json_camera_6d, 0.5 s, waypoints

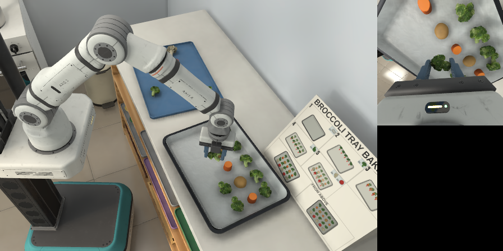R 90 103 1132, -4 62 78, 98 17 -9, 47. Base. Camera 1030, 4 -63 -78
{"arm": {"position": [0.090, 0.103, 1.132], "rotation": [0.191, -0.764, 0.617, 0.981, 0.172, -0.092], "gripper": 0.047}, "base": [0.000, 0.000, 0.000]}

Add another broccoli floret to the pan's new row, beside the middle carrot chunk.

{"arm": {"position": [0.096, 0.129, 1.127], "rotation": [0.180, -0.761, 0.624, 0.983, 0.164, -0.084], "gripper": 0.042}, "base": [0.000, 0.000, 0.000]}
